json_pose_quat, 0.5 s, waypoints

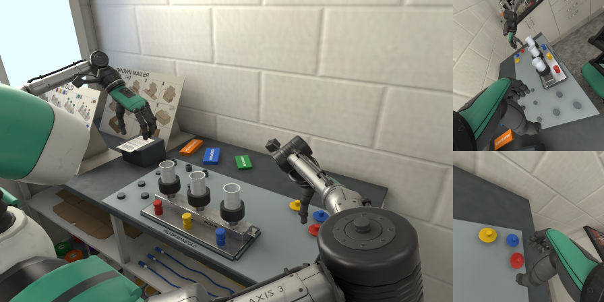R 623 -236 69, 0 0 -100, 88 -48 0, 70, tips 15 4 124, 22 89 126, 4 89 125, -13 90 122, -28 92 108. L 530 315 187, 1 1 -100, -20 98 0, 70, tips 15 -4 125, 21 -89 125, 4 -90 126, -13 -90 122, -27 -90 109. Base. Camera -6 -434 564, 71 54 -45, 59 -80 -2
{"right": {"position": [0.623, -0.236, 0.069], "rotation": [0.001, 0.861, 0.509, -0.002], "gripper": 0.070, "thumb": [0.015, 0.004, 0.124], "index": [0.022, 0.089, 0.126], "middle": [0.004, 0.089, 0.125], "ring": [-0.013, 0.090, 0.122], "little": [-0.028, 0.092, 0.108]}, "left": {"position": [0.530, 0.315, 0.187], "rotation": [0.005, -0.100, 0.995, 0.003], "gripper": 0.070, "thumb": [0.015, -0.004, 0.125], "index": [0.021, -0.089, 0.125], "middle": [0.004, -0.090, 0.126], "ring": [-0.013, -0.090, 0.122], "little": [-0.027, -0.090, 0.109]}, "base": [0.000, 0.000, 0.000]}

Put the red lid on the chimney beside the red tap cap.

{"right": {"position": [0.624, -0.235, 0.061], "rotation": [0.001, 0.858, 0.513, -0.002], "gripper": 0.061, "thumb": [0.015, 0.012, 0.124], "index": [0.021, 0.084, 0.125], "middle": [0.004, 0.082, 0.125], "ring": [-0.013, 0.084, 0.122], "little": [-0.028, 0.085, 0.109]}, "left": {"position": [0.530, 0.316, 0.187], "thumb": [0.016, -0.005, 0.125], "index": [0.021, -0.090, 0.125], "little": [-0.027, -0.091, 0.109]}}
